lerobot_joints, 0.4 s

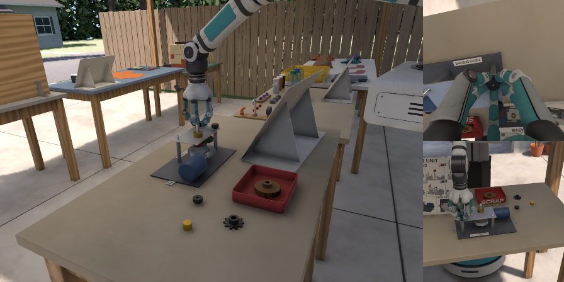R joints -3 65 61 0 54 143, 749 37 106, 0 0 -100, -76 -65 0, 21, tips 0 -18 146, 17 -5 146, 11 14 146, -10 16 146, -18 -6 146. Torso joints 832. Camera 44 775 438, 61 -70 -37, -76 -65 -3
{"j1.pos": -3.0, "j2.pos": 64.8, "j3.pos": 60.9, "j4.pos": -0.1, "j5.pos": 54.0, "j6.pos": 142.5, "grip.pos": 13, "thumb_x.pos": 0.0, "thumb_y.pos": -18.2, "thumb_z.pos": 146.4, "index_x.pos": 17.2, "index_y.pos": -5.3, "index_z.pos": 146.0, "middle_x.pos": 11.4, "middle_y.pos": 13.9, "middle_z.pos": 146.2, "ring_x.pos": -10.5, "ring_y.pos": 15.7, "ring_z.pos": 145.8, "little_x.pos": -17.8, "little_y.pos": -5.6, "little_z.pos": 145.9, "t1.pos": 832.0}

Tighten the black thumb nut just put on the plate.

{"j1.pos": -3.0, "j2.pos": 64.9, "j3.pos": 60.9, "j4.pos": -0.2, "j5.pos": 54.1, "j6.pos": 143.0, "grip.pos": 14, "thumb_x.pos": 0.0, "thumb_y.pos": -19.3, "thumb_z.pos": 146.4, "index_x.pos": 18.3, "index_y.pos": -5.1, "index_z.pos": 146.1, "middle_x.pos": 11.4, "middle_y.pos": 15.0, "middle_z.pos": 146.3, "ring_x.pos": -11.5, "ring_y.pos": 15.7, "ring_z.pos": 145.8, "little_x.pos": -18.9, "little_y.pos": -5.6, "little_z.pos": 146.0, "t1.pos": 831.9}
